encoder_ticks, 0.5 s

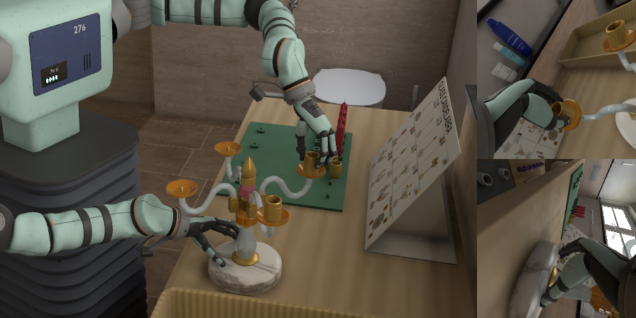R joints 40 29 -69 94 3 -26 -4, 468 35 36, 80 14 -59, -12 99 8, 80, tips 2 -6 103, 13 88 104, 3 85 105. L joints 81 53 -71 93 81 -76 78, 587 138 245, -2 -2 -100, -99 13 1, 26, tips 13 -20 105, 20 -57 105, 5 -58 106. Torso joints 291. Base. Camera 1036 -834 818, -47 74 -48, 84 55 2
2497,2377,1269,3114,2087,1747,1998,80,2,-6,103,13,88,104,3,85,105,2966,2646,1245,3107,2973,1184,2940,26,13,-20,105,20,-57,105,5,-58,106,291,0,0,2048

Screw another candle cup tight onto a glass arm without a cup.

2499,2374,1265,3102,2089,1752,1997,78,13,-6,105,18,85,105,3,84,105,2955,2653,1258,3101,2987,1220,2855,7,16,-48,95,18,-44,102,5,-44,100,290,0,0,2048
